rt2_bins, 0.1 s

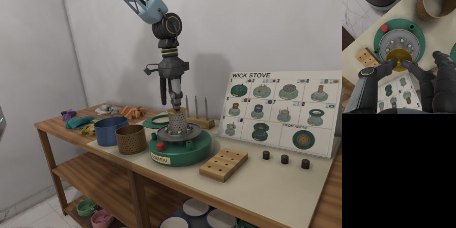R 720 30 212, -1 -1 -100, 34 94 -1, 8, tips 0 -17 175, 30 95 176, 0 14 177, -30 95 176. Camera 294 -673 419, 47 83 -28, 85 -52 -12

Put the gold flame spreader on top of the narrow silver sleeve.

0 128 128 128 128 128 128 234 128 126 128 128 128 128 128 130 128 128 128 128
